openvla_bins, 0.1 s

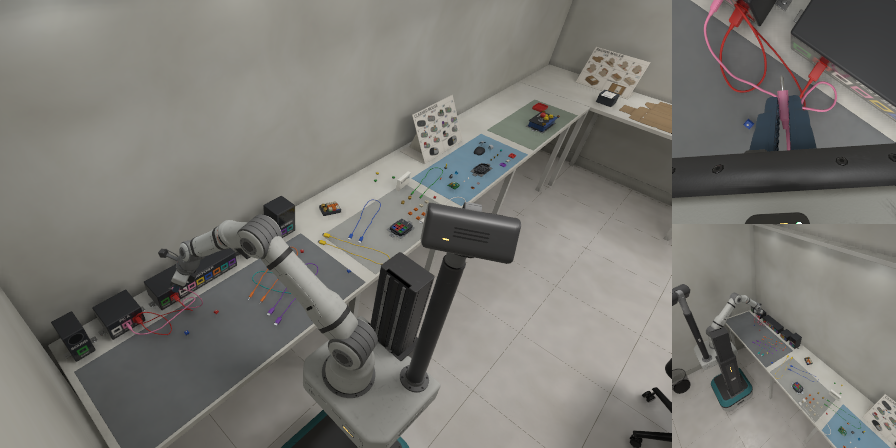R -579 230 1573, -46 64 61, 10 -65 75, 9. Base. Camera 1419, 6 -75 -66

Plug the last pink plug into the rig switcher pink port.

133 128 143 127 145 144 0 128 128 128
